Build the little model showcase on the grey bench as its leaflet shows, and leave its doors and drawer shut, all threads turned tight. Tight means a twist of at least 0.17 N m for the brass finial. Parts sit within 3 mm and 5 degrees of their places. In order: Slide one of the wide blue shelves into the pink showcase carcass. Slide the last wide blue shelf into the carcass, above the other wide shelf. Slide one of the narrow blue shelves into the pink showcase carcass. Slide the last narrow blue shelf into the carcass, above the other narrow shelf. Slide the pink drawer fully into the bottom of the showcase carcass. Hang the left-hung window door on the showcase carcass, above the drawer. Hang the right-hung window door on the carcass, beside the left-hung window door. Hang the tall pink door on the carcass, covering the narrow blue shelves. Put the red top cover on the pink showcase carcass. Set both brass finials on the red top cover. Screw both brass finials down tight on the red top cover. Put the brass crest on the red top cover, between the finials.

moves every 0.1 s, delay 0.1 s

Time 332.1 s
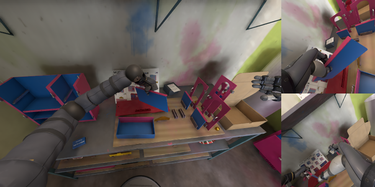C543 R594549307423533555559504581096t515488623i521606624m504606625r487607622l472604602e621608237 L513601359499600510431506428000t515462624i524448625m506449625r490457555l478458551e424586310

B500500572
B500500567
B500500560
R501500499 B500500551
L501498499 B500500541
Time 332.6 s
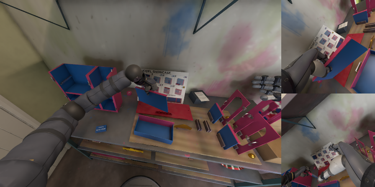C543 R594549307423533555559504581096t515488623i521606624m504606625r487607622l472604602e621608233 L513601359499600510431506428000t515462624i524448625m506449625r490457555l478458551e427587312

R501500498 B500500531
L502499499 B500500520
B500500509
R502500498 L502499499
hold
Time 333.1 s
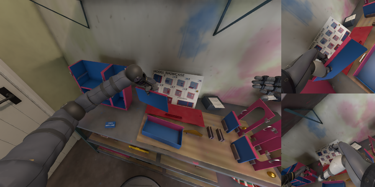C543 R594549307423533555559504581096t515488623i521606624m504606625r487607622l472604602e621609233 L514601359499599510431507428000t515462624i524448625m506449625r490457555l478458551e428587312

hold
R499499500
hold
hold
hold
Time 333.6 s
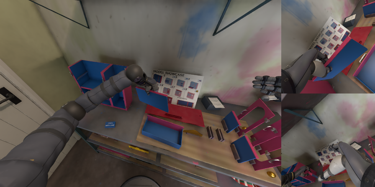C543 R594549306423533555559504581096t515488623i521606624m504606625r487607622l472604602e621609233 L514601359499599510431506428000t515462624i524448625m506449625r490457555l478458551e428586312

L498497499499498498500
L495496498497496496500
L491493497495492494500
L488491497493489492500
L486490496492488490500
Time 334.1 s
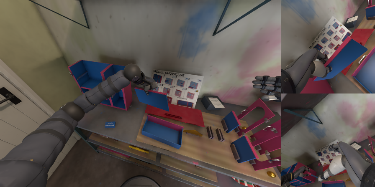C543 R594549306423533555559504581096t515488623i521606624m504606625r487607622l472604602e621609233 L511599358505600505438507422000t515462624i524448625m506449625r490457555l478458551e425588311

L485490495492487489500
L485490495492487489500
L484490496492487489500
L483491495492487489500
L481492495491487489500
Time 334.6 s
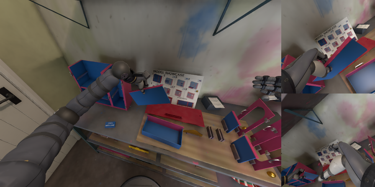C543 R594549306423533555559504581096t515488623i521606624m504606625r487607622l472604602e621609233 L504594355526596494460505409000t515462624i524448625m506449625r490457555l478458551e418592307

L481493495491487489500
L480493495492487489500
L479493495492488489500
L477494495491488489500
L475496494491487489500
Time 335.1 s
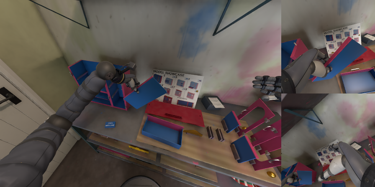C543 R594549306423533555559504581096t515488623i521606624m504606625r487607622l472604602e621609234 L494591352548587488483496402000t515462624i524448625m506449625r490457555l478458551e410597300

L474497494492487489500
L473497494492488489500
L472498495491488489500
L471499495491487489500
L469500495492487488500
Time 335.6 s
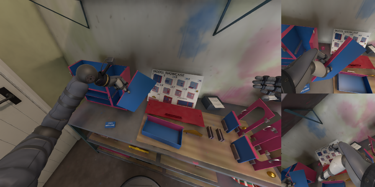C543 R594549306423533555559504581096t515488623i521606624m504606625r487607622l472604602e621609234 L480589349567573489505481402000t515462624i524448625m506449625r490457555l478458551e400602290

L467501494492488488500
L467502494491488489500
L467502495491488490500
L469502496492489490500
L476502497495492492500
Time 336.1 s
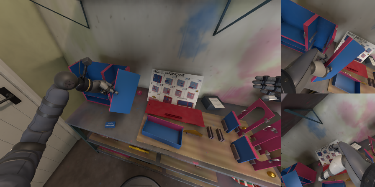C543 R594549306423533555559504581096t515488623i521606624m504606625r487607622l472604602e621609234 L465589347582558496520464409000t515462624i524448625m506449625r490457555l478458551e391606278

L485502498497495495500
L493500499498497498500
hold
hold
hold
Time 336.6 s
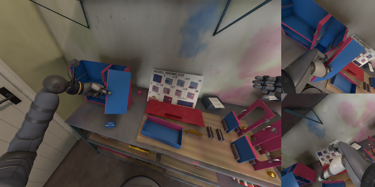C543 R594549306423533555559504581096t515488623i521606624m504606625r487607622l472604602e621609234 L457590346586551500525457413000t515462624i524448625m506449625r490457555l478458551e388607272

L495501499499499498500
L490502499498497496500
L482503498496494494500
L474504497495492492500
L467506497493490490500t500467482i496514493
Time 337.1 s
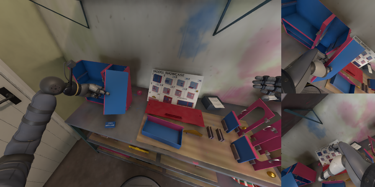C543 R594549306423533555559504581096t515488623i521606624m504606625r487607622l472604602e621609233 L452591346589545504528452417000t515462624i524448625m506449625r490457555l478458551e385608265

L463507497491488489500
L462508498491487489500
L462508499491487489500
L464508500491488488500
L465509501491488489500
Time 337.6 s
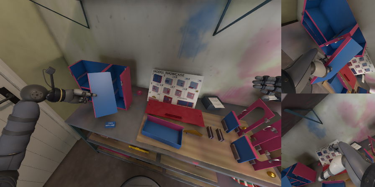C543 R594549306423533555559504581096t515488623i521606624m504606625r487607622l472604602e621609234 L432594346594528519533433434000t515461624i523447625m506449625r490457555l478458551e382610253

L466509502491487489500
L467508502491487489500
L469508503491488489500
L472508505491488489500
L474508507491487489500
